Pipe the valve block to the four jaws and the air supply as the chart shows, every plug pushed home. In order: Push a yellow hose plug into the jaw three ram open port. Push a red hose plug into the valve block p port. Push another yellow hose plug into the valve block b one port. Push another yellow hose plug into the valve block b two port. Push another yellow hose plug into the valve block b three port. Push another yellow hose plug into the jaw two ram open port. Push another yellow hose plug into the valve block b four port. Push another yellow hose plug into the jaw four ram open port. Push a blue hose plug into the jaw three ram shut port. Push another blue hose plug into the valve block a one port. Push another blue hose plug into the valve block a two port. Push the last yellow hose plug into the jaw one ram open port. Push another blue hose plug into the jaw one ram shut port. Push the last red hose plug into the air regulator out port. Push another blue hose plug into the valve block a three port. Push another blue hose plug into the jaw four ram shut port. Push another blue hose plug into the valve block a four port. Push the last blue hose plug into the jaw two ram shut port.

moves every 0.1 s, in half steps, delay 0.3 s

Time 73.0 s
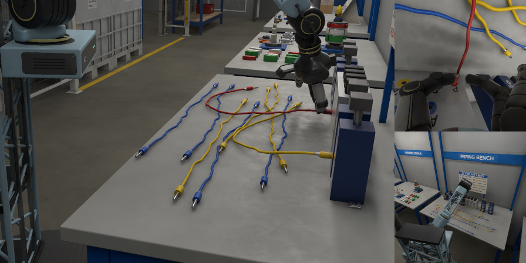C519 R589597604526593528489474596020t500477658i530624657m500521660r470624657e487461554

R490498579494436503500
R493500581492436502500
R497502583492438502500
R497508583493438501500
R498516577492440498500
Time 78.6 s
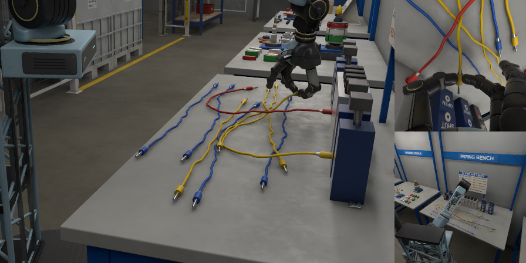C519 R578596617503597524454480586007t500483658i530595676m500513660r470594676e490462558

R490504432506556506500
R504516436507546504500
R524530438503530502500
R536534453502514501500
R534530476
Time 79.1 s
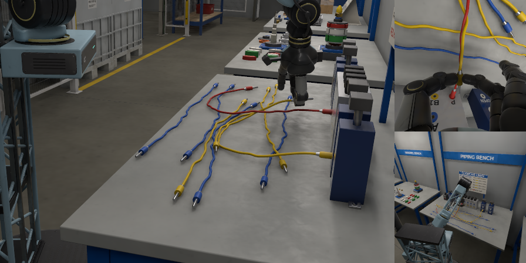C519 R575596599511596526505474596006t500483658i530595676m500513660r470594676e483456553

R524518490t500508496m500487493
R512506495t500505497i500499501m500491495r500499501
Rt500504497m500493496
hold
hold
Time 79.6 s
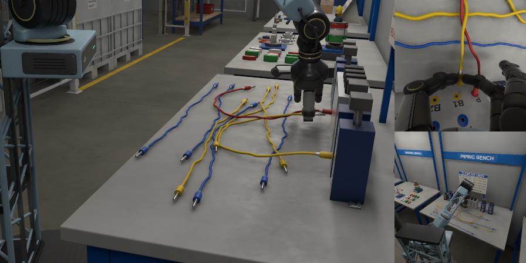C519 R583603590513596526515472595006t500483658i530595676m500513660r470594676e487464551

R502500501r500501500
hold
R500500500500502500500
R504502498
R510504494
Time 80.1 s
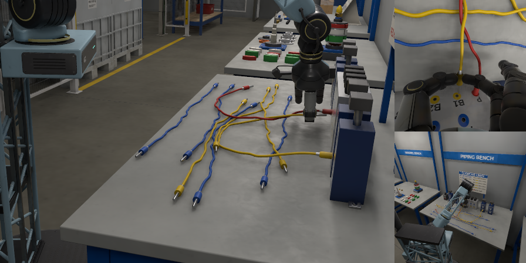C519 R583603590513596526515472595007t500483658i530594677m500513660r470594677e488464551

R513504494
R511502497
R510500499
R511500497
R513496498
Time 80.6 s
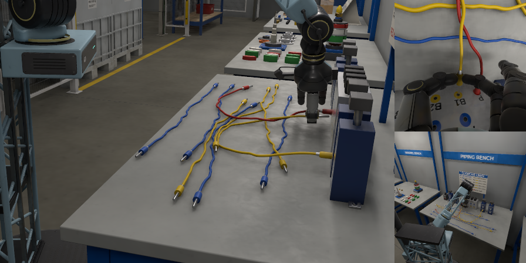C519 R585604589513596526516472595007t500483658i530594677m500513660r470595677e489465551

R512492502
R511490504i500501500m500492496
R511492501t500506496m500491495
R510494499t500508496m500489495
R507496499t500509495m500488493
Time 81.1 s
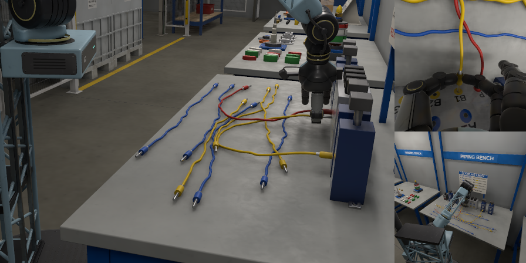C519 R588603589513596526516472595007t500482658i530594677m500513660r470595677e490466551

R507498499t500510495m500487493
R506500501t500511494m500485492
hold
hold
hold
